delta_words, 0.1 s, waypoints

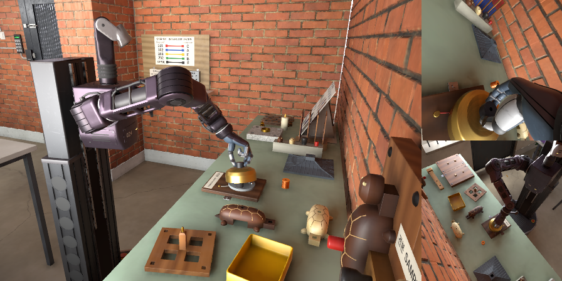R 106 418 944, 5 96 -27, 98 0 18, 22, tips 13 22 104, 20 57 105, 5 57 105, -8 34 52, -18 33 47. Base. Camera 506, 0 33 94, 100 -1 0

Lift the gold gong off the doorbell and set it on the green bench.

R right 0 tipaway 0 close 15t501516495i499491497m500492497r500500498l500501498 B500500500
